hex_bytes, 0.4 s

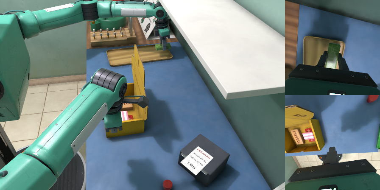R -88 570 501, -3 99 17, 18 17 -97, 0. L 121 643 1175, 12 99 4, 22 1 -98, 36. Base. Camera 706, 0 65 76, 100 -1 0

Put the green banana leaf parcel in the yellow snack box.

8007FF800800800800FFF5A896074B800800800AF3800800800
